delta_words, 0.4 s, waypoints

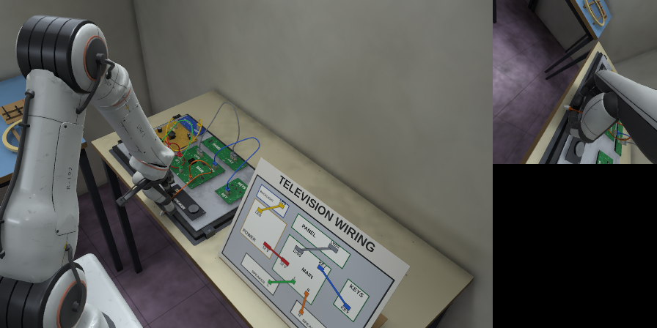R -233 939 852, 32 95 3, -62 18 76, 7, tips 24 47 155, 25 87 157, 9 62 105, -14 57 94, -31 56 85. Base. Camera 967, 0 67 74, 100 0 0

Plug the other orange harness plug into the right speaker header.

R left 1 down 14 away 2 tipnear 1 cw 2 tipright 2 close 1t500499500i500500499m500500499r500499500l500500500 B500500500
